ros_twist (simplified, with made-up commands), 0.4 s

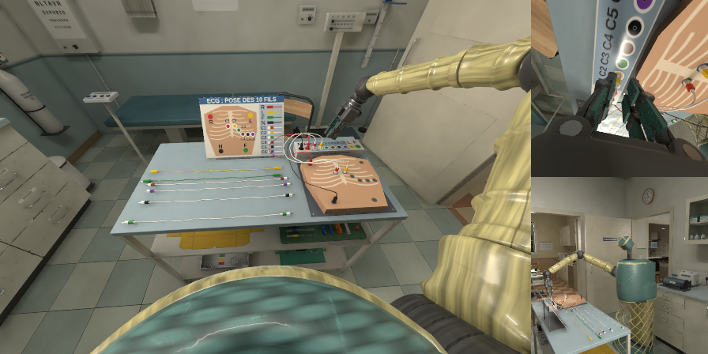R 832 -439 962, 1 38 -92, -100 7 2, 21. Base. Head -8 47. Camera 130 -12 1456, 68 -9 -73, -14 -99 0

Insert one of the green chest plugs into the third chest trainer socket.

twist: {linear: {x: -0.130, y: 0.079, z: 0.172}, angular: {x: -0.12, y: 0.01, z: 0.02}}
gripper: {position: 0.021}
cmd_vel: {linear: {x: 0.000, y: 0.000}, angular: {z: 0.000}}
head: {pan: 0.00, tilt: 0.00}
